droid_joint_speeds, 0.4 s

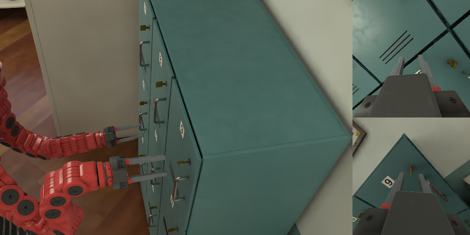R joints 45 23 -6 31 -145 34 -126, 657 -374 1512, 100 0 0, 0 -64 -76, 34. L joints -29 1 8 32 -42 -15 8, 660 25 1189, 98 -5 20, 8 -80 -59, 34. Torso joints 769. Camera 498 -947 2375, 20 64 -74, 97 -22 8

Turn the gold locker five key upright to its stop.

[0.00, 0.00, 0.00, 0.00, 0.00, 0.00, 0.00, 0.57, -0.49, 0.05, -0.04, -0.14, -0.41, -0.11, -0.01, 0.58, 0.000]
